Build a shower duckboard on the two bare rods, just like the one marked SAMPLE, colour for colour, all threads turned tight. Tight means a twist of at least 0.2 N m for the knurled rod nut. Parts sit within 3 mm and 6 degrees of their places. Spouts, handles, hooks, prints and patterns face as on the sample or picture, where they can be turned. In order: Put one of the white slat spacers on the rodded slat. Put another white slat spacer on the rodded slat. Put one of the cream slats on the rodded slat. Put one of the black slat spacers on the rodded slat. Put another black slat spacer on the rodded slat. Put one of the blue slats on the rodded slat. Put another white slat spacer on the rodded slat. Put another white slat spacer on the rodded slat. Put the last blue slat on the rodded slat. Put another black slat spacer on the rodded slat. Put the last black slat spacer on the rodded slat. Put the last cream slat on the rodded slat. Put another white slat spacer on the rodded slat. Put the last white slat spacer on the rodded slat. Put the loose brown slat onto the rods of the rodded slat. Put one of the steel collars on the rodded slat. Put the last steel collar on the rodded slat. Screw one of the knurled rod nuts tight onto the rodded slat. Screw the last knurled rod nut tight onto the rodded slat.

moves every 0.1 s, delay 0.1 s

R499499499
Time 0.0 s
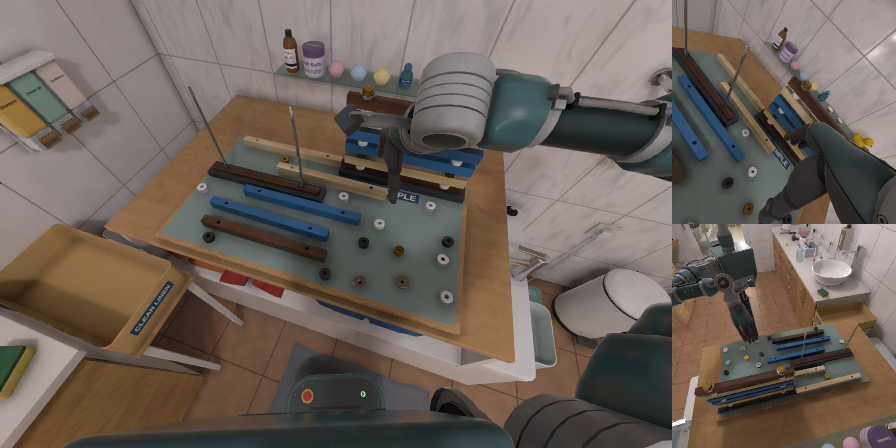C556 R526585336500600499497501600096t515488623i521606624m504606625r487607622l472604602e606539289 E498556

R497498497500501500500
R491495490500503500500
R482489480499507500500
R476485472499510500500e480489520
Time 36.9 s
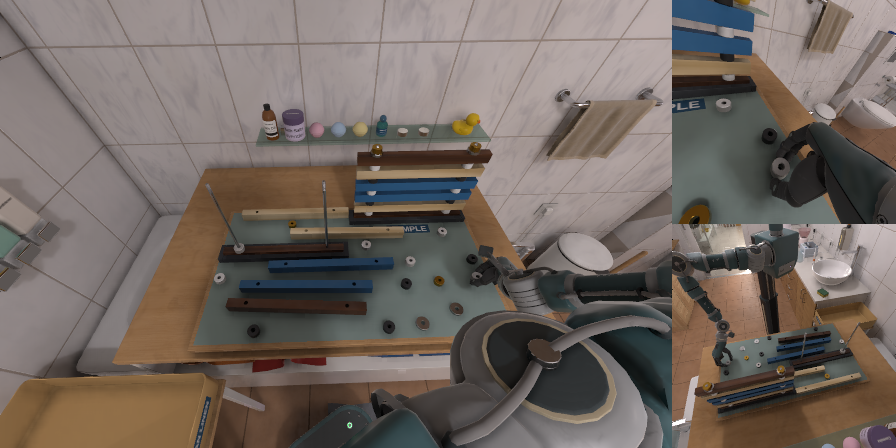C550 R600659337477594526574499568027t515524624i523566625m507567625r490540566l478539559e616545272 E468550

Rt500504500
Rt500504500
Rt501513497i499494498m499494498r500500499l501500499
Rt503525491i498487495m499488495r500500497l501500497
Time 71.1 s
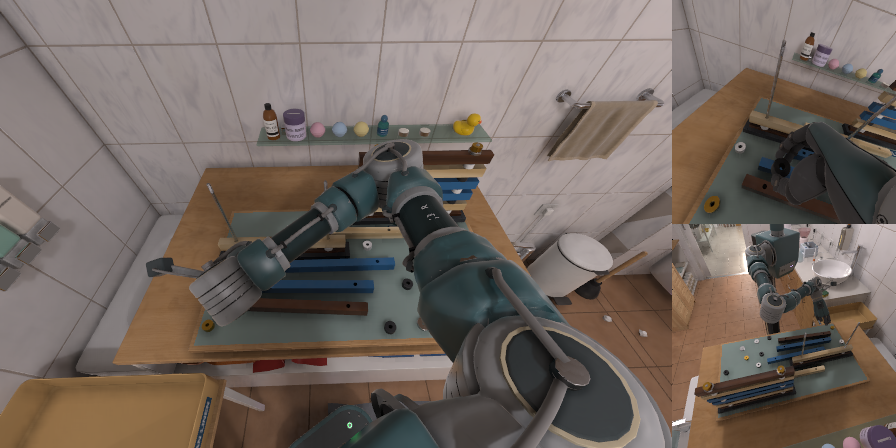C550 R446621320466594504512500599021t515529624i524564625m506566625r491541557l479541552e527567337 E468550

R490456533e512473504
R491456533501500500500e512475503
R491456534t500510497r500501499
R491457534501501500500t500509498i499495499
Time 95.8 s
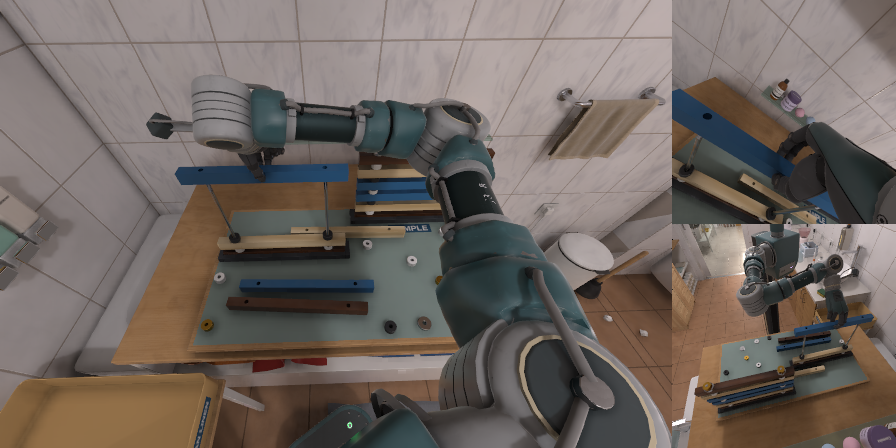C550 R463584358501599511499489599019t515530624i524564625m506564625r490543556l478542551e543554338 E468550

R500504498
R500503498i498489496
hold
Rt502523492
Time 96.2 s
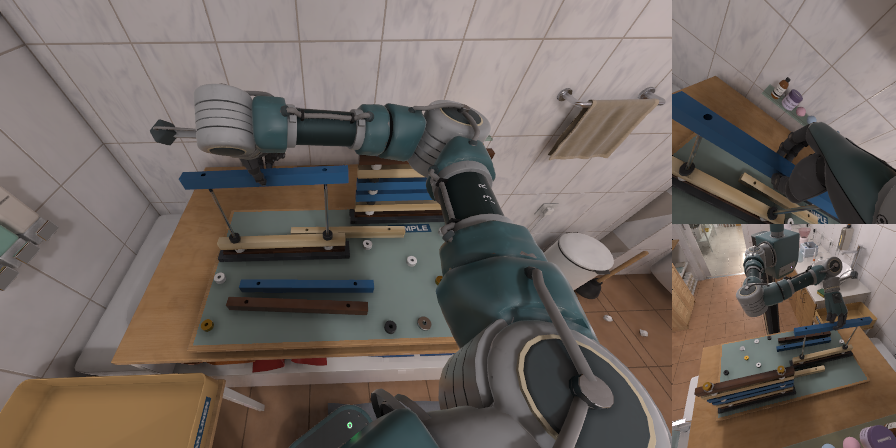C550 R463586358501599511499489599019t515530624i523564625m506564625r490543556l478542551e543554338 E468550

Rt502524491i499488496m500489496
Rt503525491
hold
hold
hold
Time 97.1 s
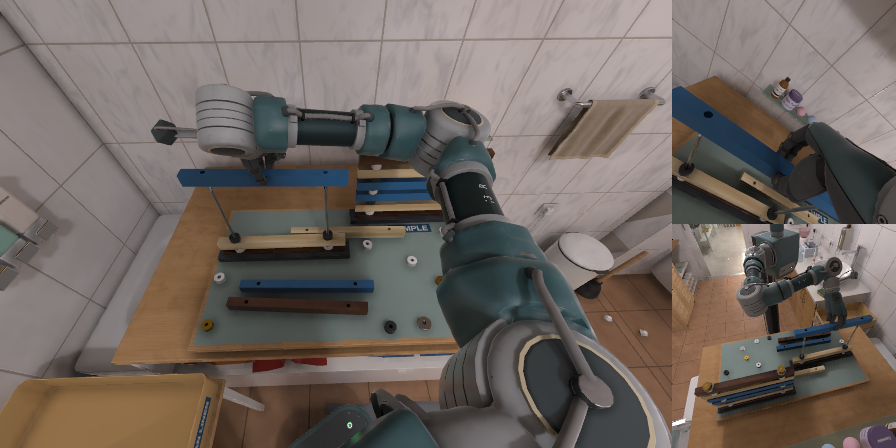C550 R463586358501599511499489599018t515531624i524564625m507564625r490543556l478542551e544554338 E468550

R499508498t502521493i499490497
R499525498t502520493
R500542498m499491496
R500552498t502519493
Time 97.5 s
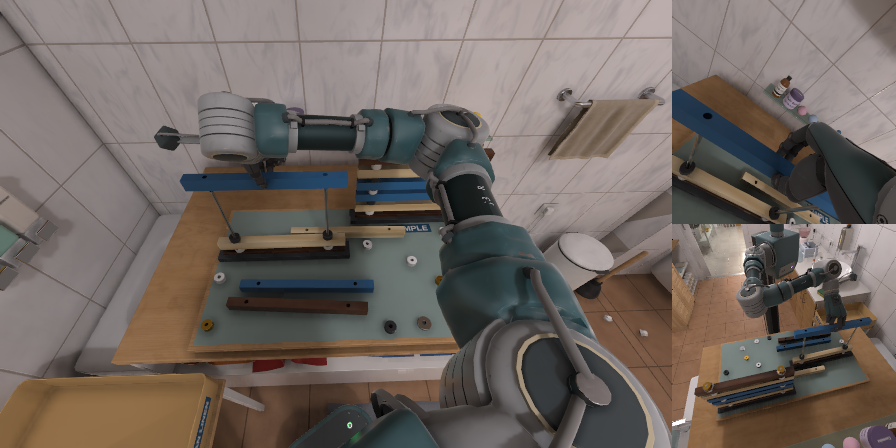C550 R463593358501599511499489599019t515530624i524564625m506564625r490543556l478542551e544559338 E468550

R500557498i498491497m499491497e503525497
R500559498e504522497
R500556498t503522493i498490497
R500553498t503523492i499489497m500489496
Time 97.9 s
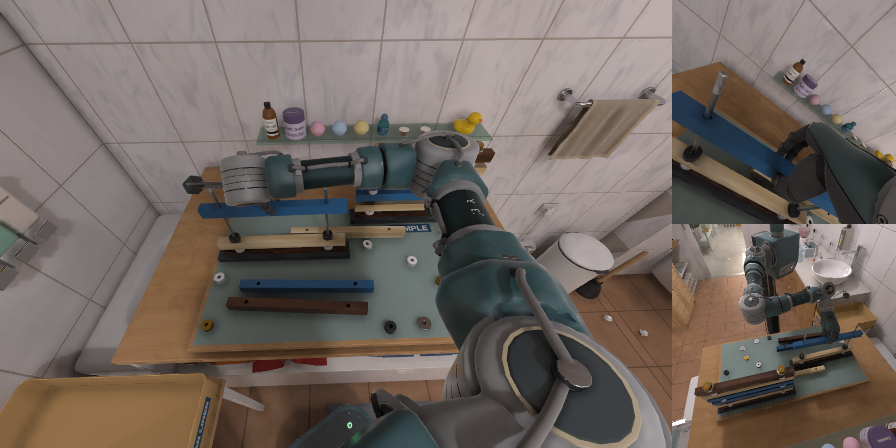C550 R463616358501599511499489599019t515530624i523564625m506565625r490543556l478542551e545569336 E468550

R500544498i499488496
R500531498
R500516498t503522492i498489496
R499506498
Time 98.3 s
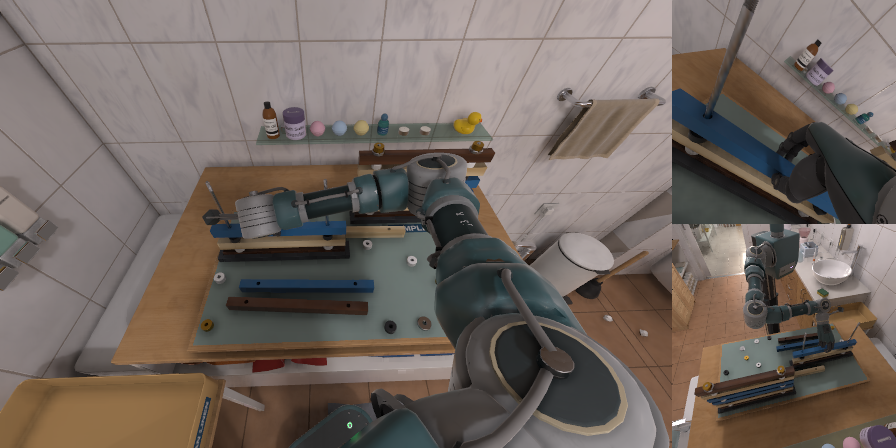C550 R463632358501599511499489599018t515530624i524564625m506564625r490543556l478542551e544576335 E468550

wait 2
Rt501511497i499495499m500495498
Rt501500500i501500500m500499500
Rt500499500i500501500m500501500
Rt500499500i500502500m500502500
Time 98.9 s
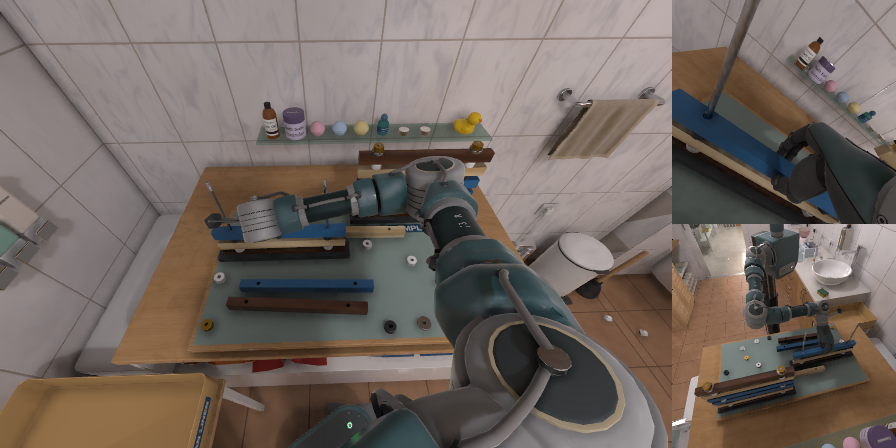C550 R463633358501599511499489599022t515529624i524565625m506565625r490543556l478542551e544576335 E468550

Rt500499500i500502500m500502500
Rt500498500i500502500m500503500
Rt500491500i500508500m500508500r500498504l500498502
Ri500507500m500507500r500499503l501497503
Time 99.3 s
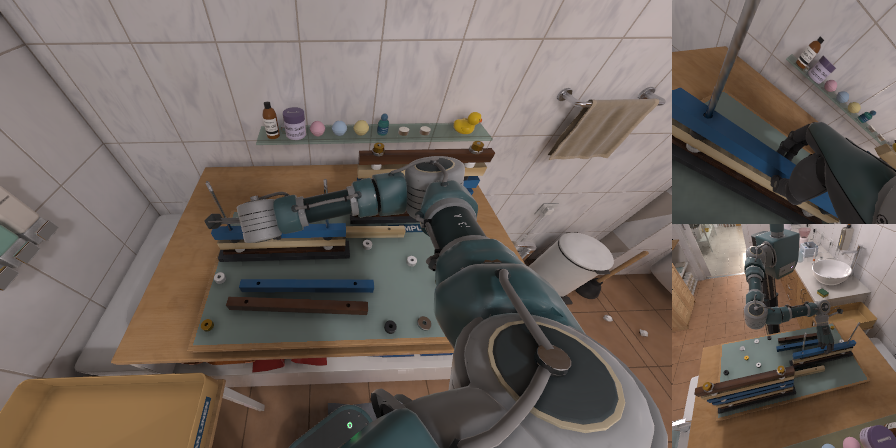C550 R463633358501599511499489599029t515525624i524569625m507570625r490542557l478541552e544576335 E468550

Rm500504500r500498506l501498505
Rr500499505
Rr500500504
Rr500500502l500500502
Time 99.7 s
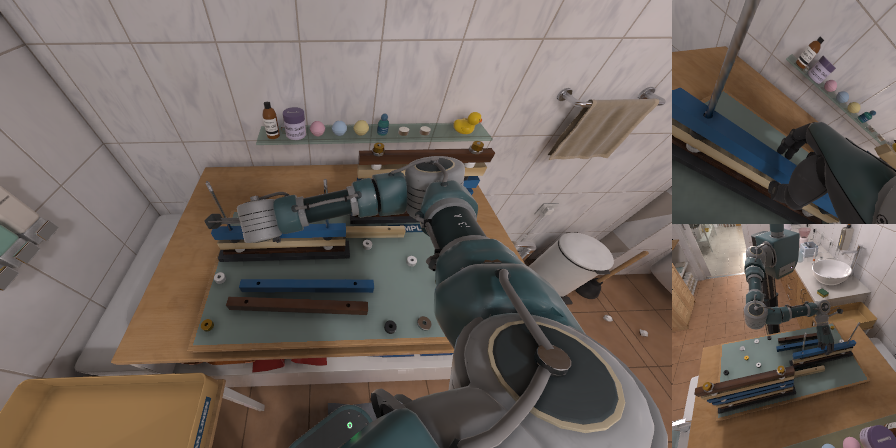C550 R463633358501599511499489599040t515519624i524574625m507574625r490541563l479539557e544576335 E468550

Rr500500502
Rl500500502
R498492497r500500502
R495479495l500500501e497490503
R485473488500500501500e488489504
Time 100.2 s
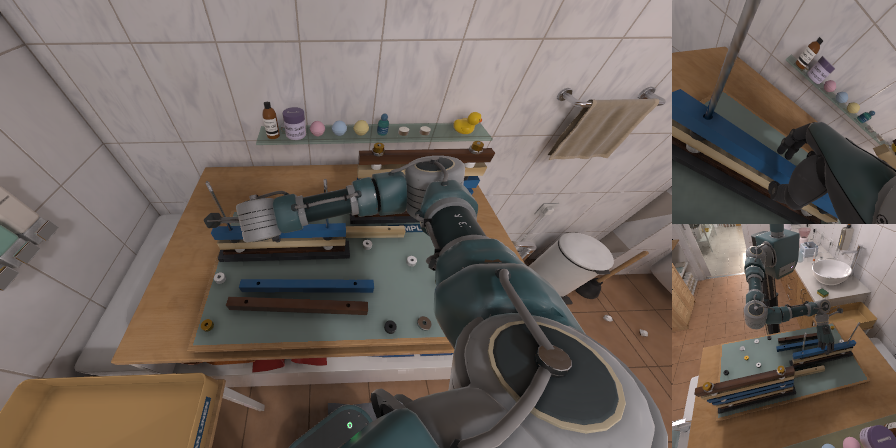C550 R462630357501599511499489599040t515519624i524574625m507574625r490541566l478539559e544575335 E468550

R473476479499500502500e475495503
R463487472499501503500e465502501
R458498470499501504500e460508498
R458508471498501507500e463513495
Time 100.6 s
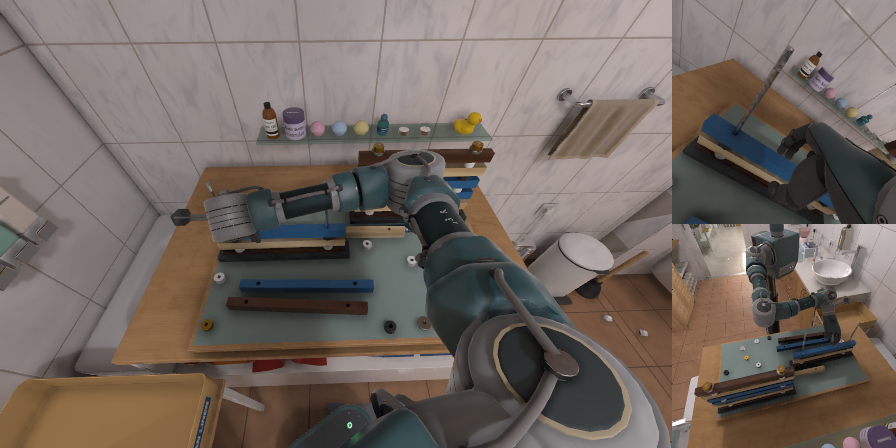C550 R449624348497599510500490600040t515519624i524574625m507574625r490541566l478539559e531575336 E468550

R460517473497502510500e469518492
R463523477497503512500e475522490
R464529481497503514500e479525488
R465532485497503514500e483526487
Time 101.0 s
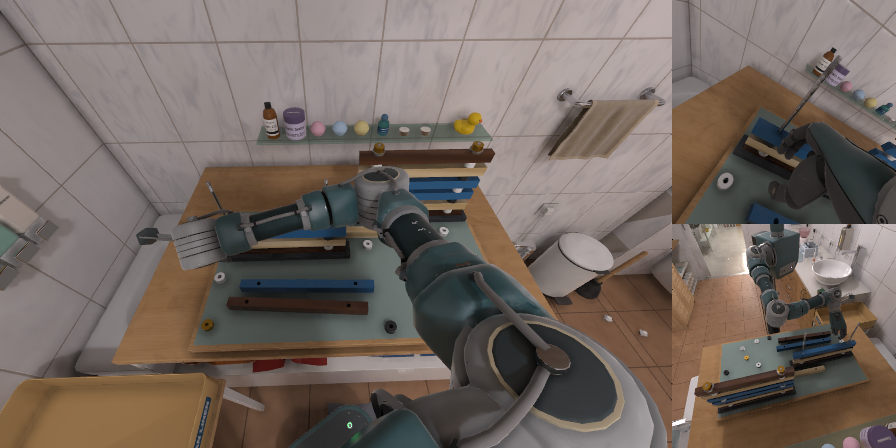C550 R433633339482598506505495600040t515519624i524574625m507574625r490541566l478539559e520583332 E468550

R467534490497503514500e485525486
R474533494497503511500e489521488
R484527496498502507500
R492517498500501504500
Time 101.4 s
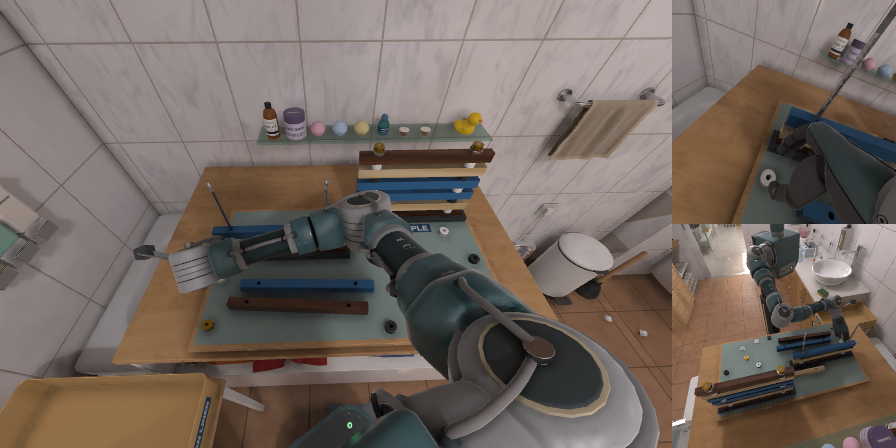C550 R421646336468595503509500600040t515519624i524574625m507574625r490541566l478539559e515591327 E468550

hold
R499501499
hold
R500500498
R500507498
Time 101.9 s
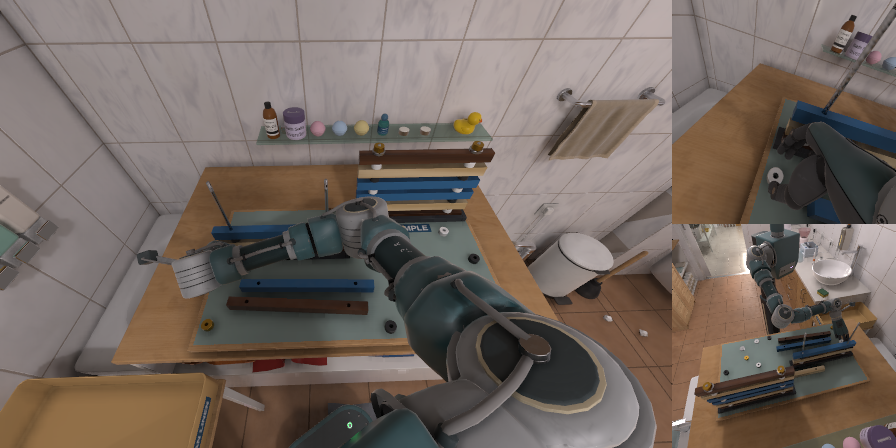C550 R420648336466594504510500600040t515519624i524574625m507574625r490541566l478539559e515593326 E468550

R500520498
R500527498
R500525498
R500516499
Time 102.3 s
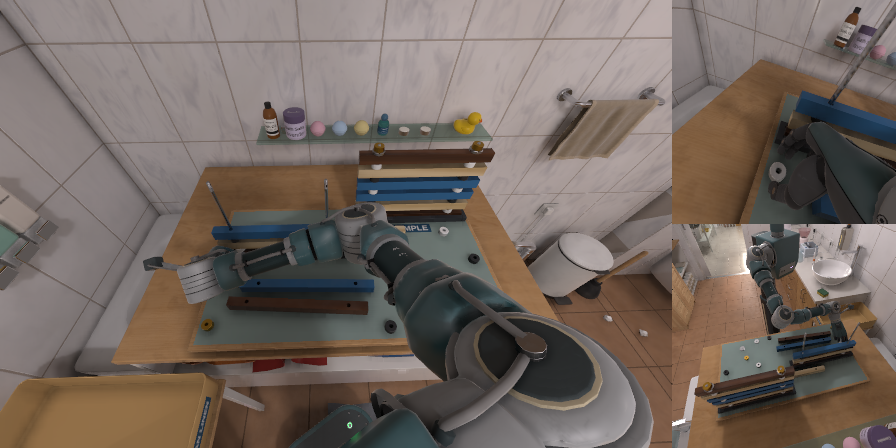C550 R420655336466594504510500600040t515519624i524574625m507574625r490541566l478539559e514597324 E468550

R500507499
hold
hold
Rt500506500i500495500m500496500
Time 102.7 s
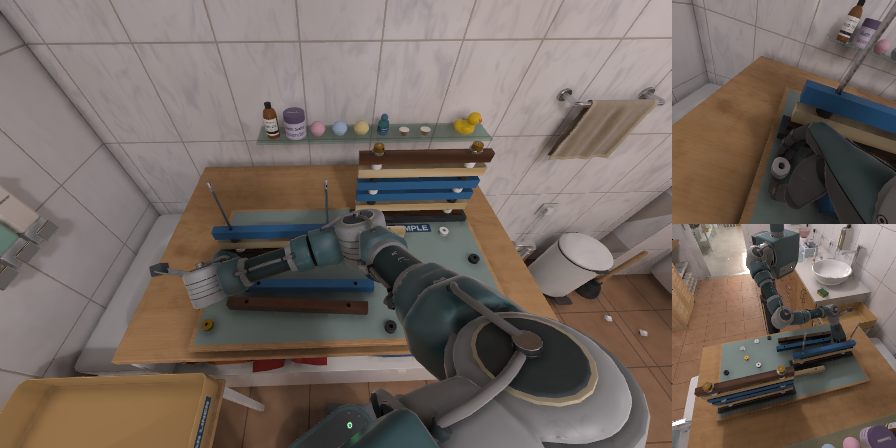C550 R420658336466594504510499600039t515519624i524574625m507574625r490541566l478539559e514598324 E468550

Rt500510500
Rt500505500i500495500m500496500
R500501498t500504500i500495500m499496500
Rt500503500i500495500m499496500
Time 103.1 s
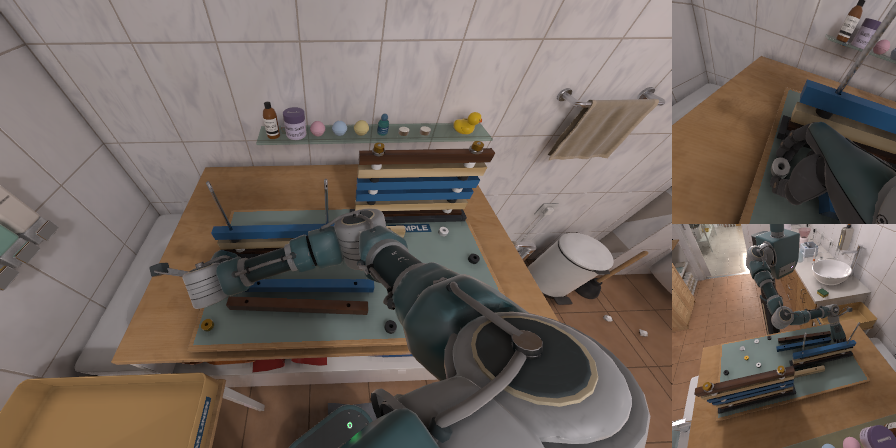C550 R420658336466594504510499600027t515527624i524568625m507570625r490541566l478539559e514598323 E468550

Rm500496500
Rm500496501
Rt500504499i499497499m500499500
Rt501516495i499492498m499495498r500500498l501501498
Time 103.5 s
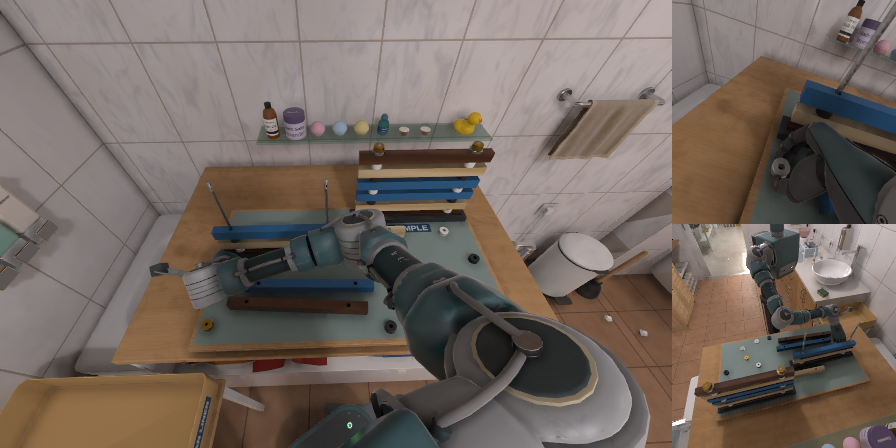C550 R420658336466594504510499600023t515528625i524565625m507567625r490541566l478539559e514598324 E468550

Rt502525491i498487496m499490496r500500497
R501493498t502521493i498489497m499491497l501501497e501494504
R503479499t503518494m500491497r500500497e504488508
R506462502t502514496i499491498m500493498r500500497l500500498e508483512
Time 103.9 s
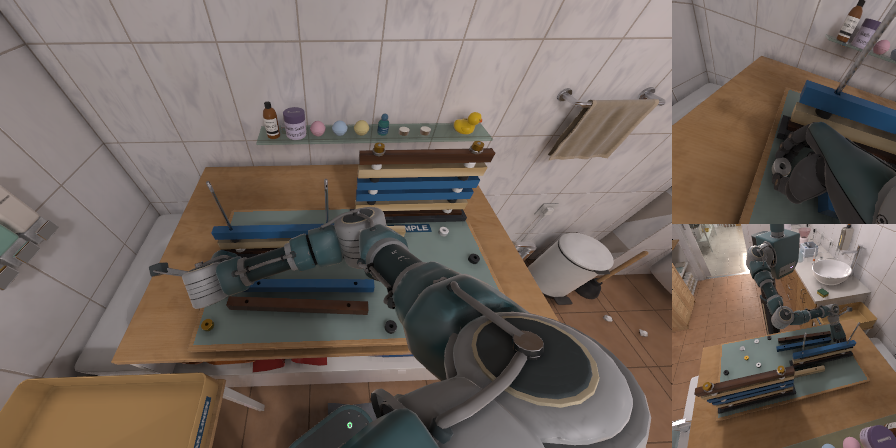C550 R421655336466594504510499600019t515531624i524564625m506567625r490541563l479540556e515596325 E468550

R511453503t502510497i499493498m500495498r500500497l500500498e513480514
R516449504500501500500t501509498i499494498m500496499r500500497l500500498e516478515
R518448505l500501498e517477514
R517448505t501511497r500501497l500501498e516477512
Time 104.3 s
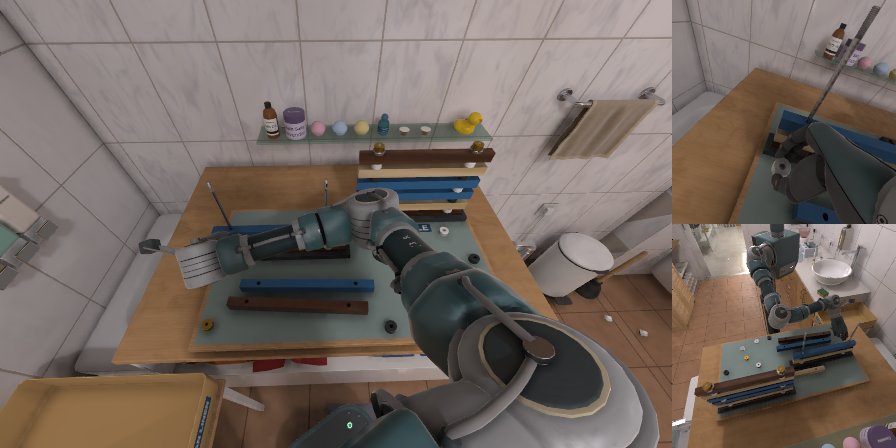C550 R427635338466594504511500599020t515530624i524564625m506567625r490541559l479540553e521587331 E468550

R516448506500501500500t502512497l500501498e514476511
R514449506e512476510
R513448506t502511497r499501498l500501499e510475509
R512447507e508474508
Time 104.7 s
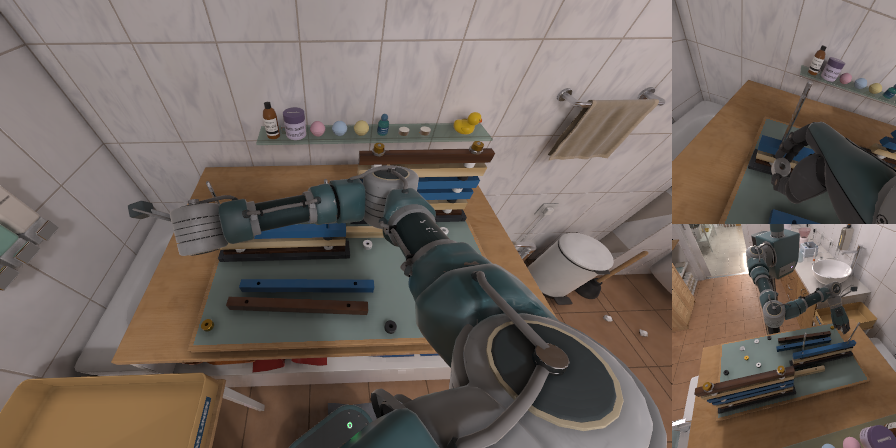C550 R433614341466594504511500599020t515530624i524564625m506567625r490542557l478542551e526577335 E468550

R512447507500501499500t501506498i499496499m500497499e506474507
R510448509r500501500e506475506
R508448513500501500500e505474505
R504454520500501500500t501509498i500495499e504476504
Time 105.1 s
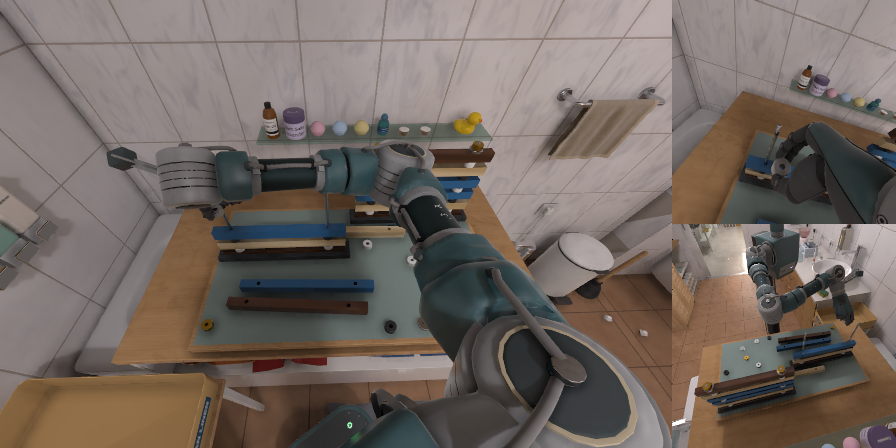C550 R437593345466594505513500599021t515529624i523564625m506567625r490543556l478542551e528567337 E468550

R498463529500501500500t501511498i499494499m500496499
R495478532500502500500t501512497
R494494525t501511497i499493498m500495498
R495504514t501510497i499493498
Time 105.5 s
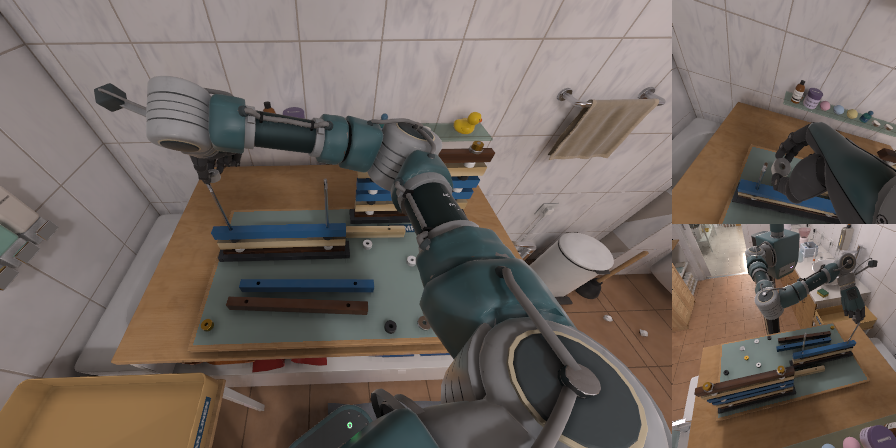C550 R436583357466594505515500599020t515530624i524564626m506567625r490543556l478542551e528561338 E468550

Rt501507498i499495498m500496498
R499501499i499496499m500497499
R500500498
Rt501509498i500495499
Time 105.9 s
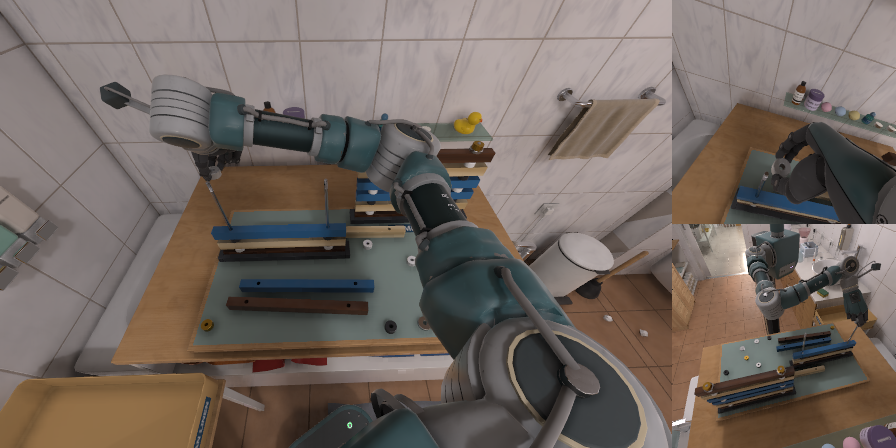C550 R436584358466594505514500599021t515530624i524564625m506567625r490543556l478542551e528562338 E468550

hold
R499500498
R494500496
R488501494
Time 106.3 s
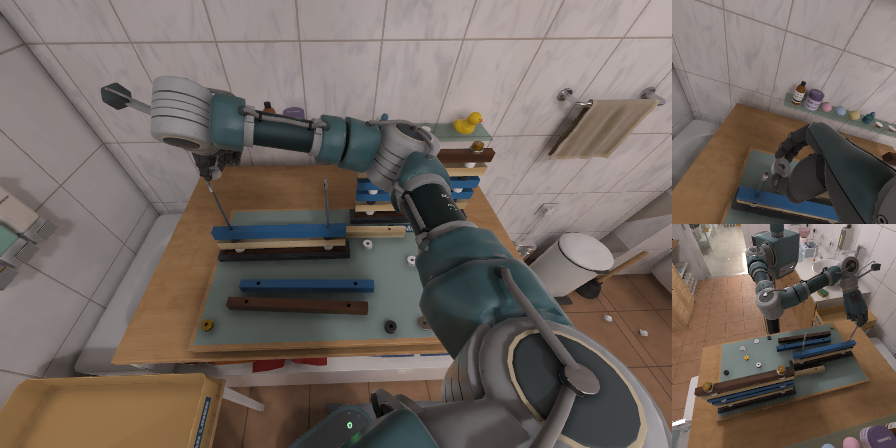C550 R435584358466594505515500599021t515530624i524564625m506567625r490543556l478542551e527562338 E468550

R486502494t500507498i499496499
R489502495
R495502496
R499503498t501507499
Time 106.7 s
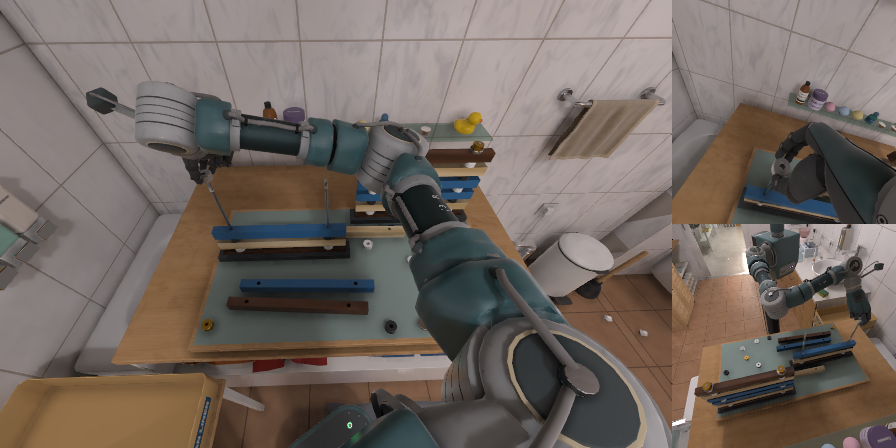C550 R431585357466594505515500599021t515529624i524564625m506567625r490543556l478542551e523562337 E468550

R500504498
R500505498
R500508498
R500512499m500498499
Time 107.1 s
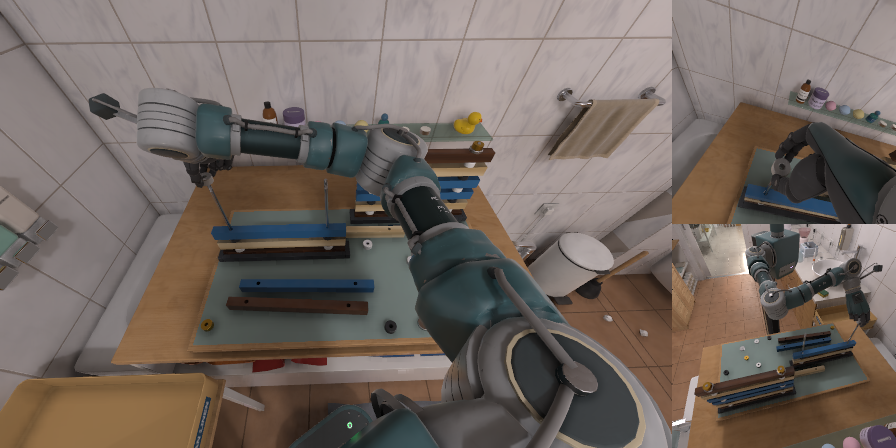C550 R431588357466594505515500599021t515529624i524564625m506567625r490543556l478542551e523564337 E468550

R500520499t501506498i499497499r500500501l501499501e502508499
R499529498t501505499r500499501e504510499
R500540498m500498500r500499502l501499502
R500547498t501507498
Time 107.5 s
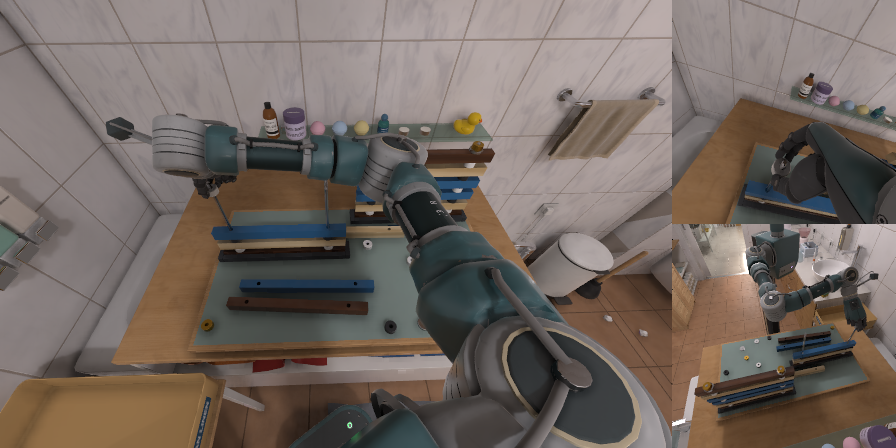C550 R431599357466594505515500599021t515529624i524564625m506567625r490542558l479541552e525568337 E468550

R500550498i500496499m500497499
R500549498r500501499l500500499
R500545498e502519495
R499539498t501508498i499495499r500501498l500501499
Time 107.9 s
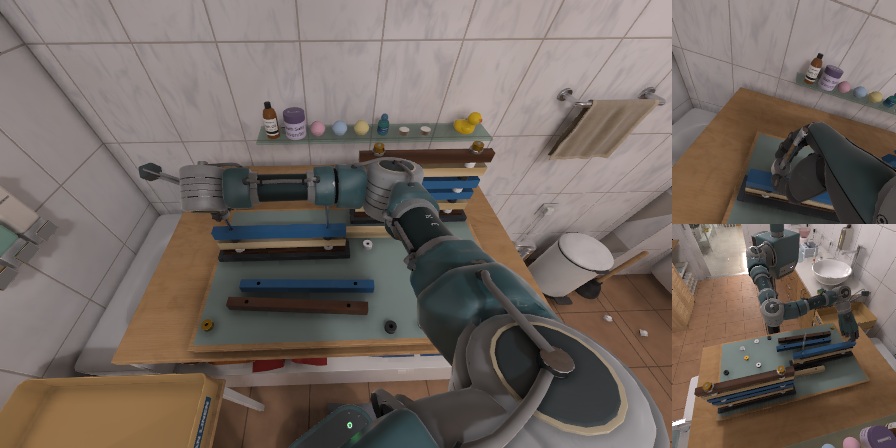C550 R431619357466594505515500599021t515529624i524564625m506567625r490543558l479541552e526578334 E468550

R499528498m500496499l500501499
R500518498t501509498
R500507499
R500502499t501508498
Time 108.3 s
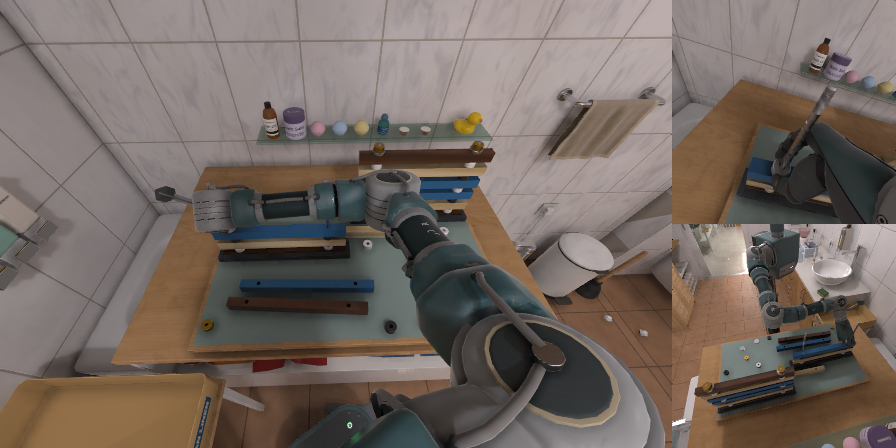C550 R431628357466594505515500599021t515530624i524564625m506567625r490543557l478542551e526582333 E468550

hold
Rt501507499i499496499m500497499
hold
Rm500498499
Rt500503499i500498500m500499500
